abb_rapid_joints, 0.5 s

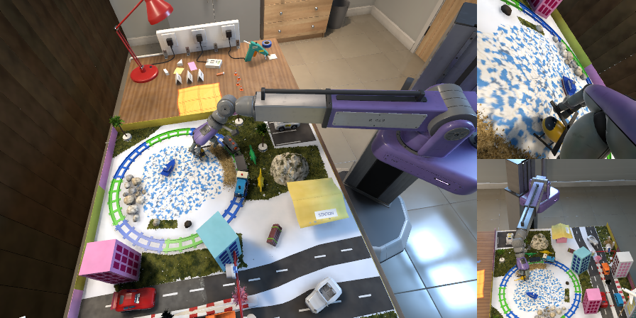R joints 62 87 212 24 -53 -52, 478 -675 38, -1 -17 -98, 93 -37 6, 75, tips 15 3 122, 24 93 122, 6 93 123, -9 31 78, -18 32 70. Torso joints 537. Camera 838 -166 804, -43 -39 -82, -60 80 -6
MoveAbsJ [62.3,87.5,212.1,23.9,-52.6,-52.4], vmax, fine, tool0;
g_MoveTo 75.4;
Set_thumb [14.9,2.5,122.1];
Set_index [24.1,92.9,122.2];
Set_middle [6.5,93.1,123.0];
Set_ring [-8.8,31.3,78.4];
Set_little [-18.4,32.2,70.1];
Set_torso [537.2];

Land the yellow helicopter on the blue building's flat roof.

MoveAbsJ [62.2,87.0,230.9,23.9,-52.0,-52.5], vmax, fine, tool0;
g_MoveTo 75.3;
Set_thumb [14.9,2.3,122.0];
Set_index [24.1,93.1,122.2];
Set_middle [6.5,93.3,123.0];
Set_ring [-8.7,30.9,77.8];
Set_little [-18.1,32.5,70.7];
